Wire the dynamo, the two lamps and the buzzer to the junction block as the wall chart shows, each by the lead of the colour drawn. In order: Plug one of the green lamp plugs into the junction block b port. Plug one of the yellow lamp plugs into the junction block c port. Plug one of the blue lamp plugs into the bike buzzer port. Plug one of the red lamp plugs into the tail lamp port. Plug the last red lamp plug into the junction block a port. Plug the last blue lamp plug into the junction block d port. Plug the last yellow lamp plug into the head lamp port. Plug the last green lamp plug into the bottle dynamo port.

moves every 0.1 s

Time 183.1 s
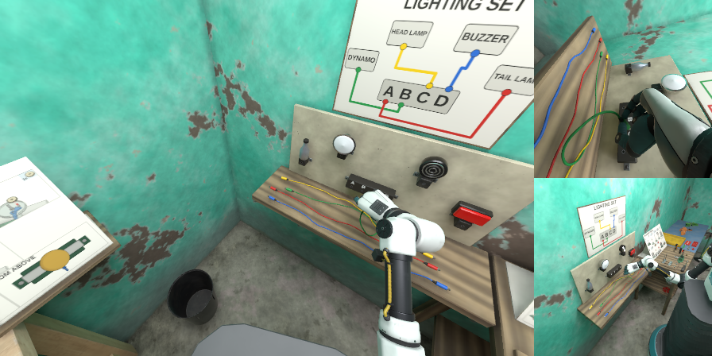C543 R587639360531576558431476568001t517535606i518557608m506545563r490543556l478542551e563635245 E513541

R488511532484480509500
R496508528487484509500
R502504522491489506500
R505500517495494504500
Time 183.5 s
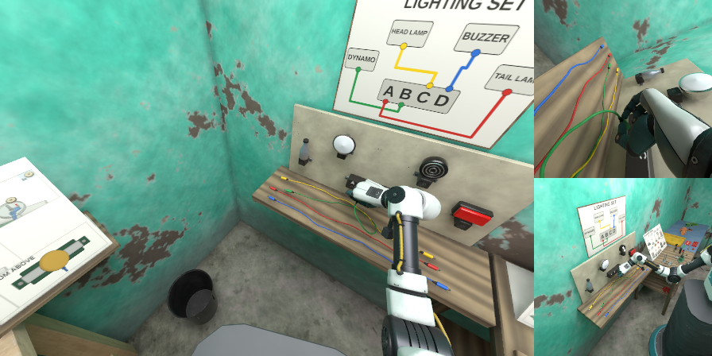C543 R585644370512587548420479557001t517535606i518557608m506545563r490543556l478542551e570626263 E513541

R503498509
Rt501509496i502491495
Rt500506498i501494497
Rt500504498i501495497
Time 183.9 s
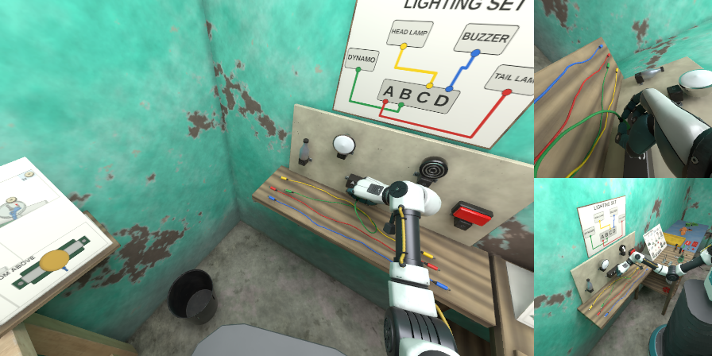C543 R586644372510587548420479556001t517535606i518557608m506545563r490543556l478542551e572623266 E513541

hold
hold
Rt501505498
hold
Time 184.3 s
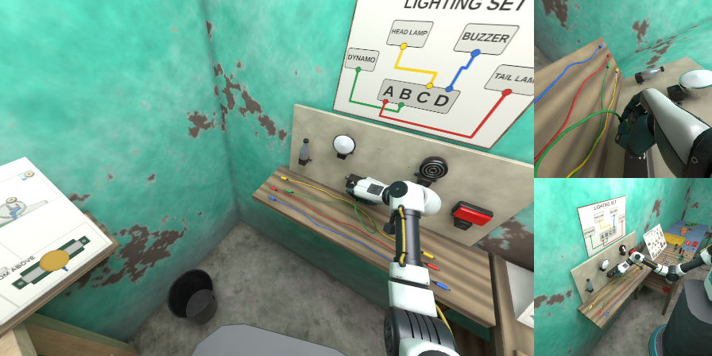C543 R586644372510587548420479556002t517535606i518557608m506545563r490543556l478542551e572623266 E513541

R500499501498500501500
R503499504496500502500
R505498507495500503500
R504498507496500503500
